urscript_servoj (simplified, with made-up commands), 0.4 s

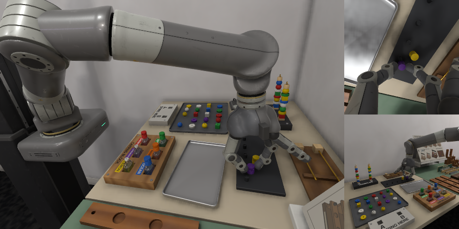R joints 46 56 63 79 -74 83 -20, 709 -111 40, 7 2 -100, 96 27 7, 17, tips 0 -20 176, 30 123 158, 0 20 178, -30 125 157. Torso joints 610. Base. Camera 606 -521 391, -20 88 -43, 98 17 -11
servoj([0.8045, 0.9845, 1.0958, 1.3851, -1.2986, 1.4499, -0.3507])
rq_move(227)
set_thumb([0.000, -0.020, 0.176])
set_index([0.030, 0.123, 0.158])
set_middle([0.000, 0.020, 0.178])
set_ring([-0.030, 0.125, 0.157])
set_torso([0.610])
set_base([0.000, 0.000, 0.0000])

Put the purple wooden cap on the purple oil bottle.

rq_move(255)
set_thumb([0.000, -0.003, 0.168])
set_index([0.030, 0.116, 0.165])
set_middle([0.000, -0.008, 0.165])
set_ring([-0.030, 0.116, 0.163])
